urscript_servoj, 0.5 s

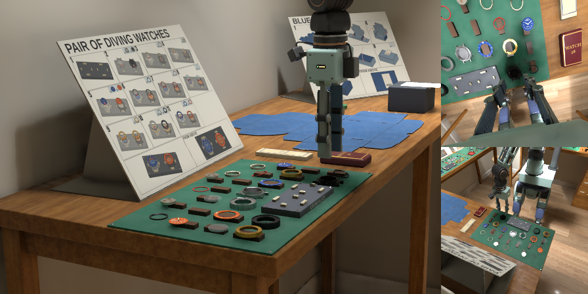R joints -6 30 -24 118 19 37 -25, 438 -104 82, -1 0 -100, -10 -100 0, 47. Torso joints 436. Base. Camera 89 1231 399, 39 -89 -23, -92 -39 -2
servoj([-0.0996, 0.5170, -0.4128, 2.0542, 0.3276, 0.6446, -0.4350])
rq_move(169)
set_torso([0.436])
set_base([0.000, 0.000, 0.0000])

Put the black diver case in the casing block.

servoj([-0.0470, 0.5933, -0.3551, 2.0549, 0.3788, 0.5603, -0.4896])
